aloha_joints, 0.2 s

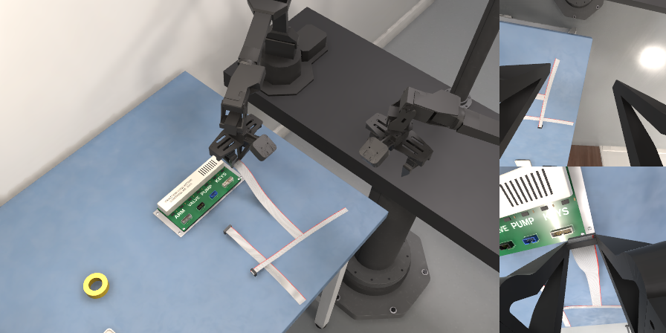R joints 25 16 91 1 70 -65, 454 -284 80, 4 3 -100, -100 0 -4, 29. L joints 63 29 49 -2 104 57, 288 44 197, 2 4 -100, 9 99 4, 66. Camera 1034 296 1217, -42 -39 -82, -67 74 0
[1.093, 0.499, 0.851, -0.032, 1.820, 0.992, 1.00, 0.436, 0.277, 1.596, 0.013, 1.217, -1.136, 0.44]

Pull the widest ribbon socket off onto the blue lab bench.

[1.093, 0.499, 0.851, -0.032, 1.820, 0.992, 1.00, 0.461, 0.208, 1.713, 0.012, 1.196, -1.110, 0.36]
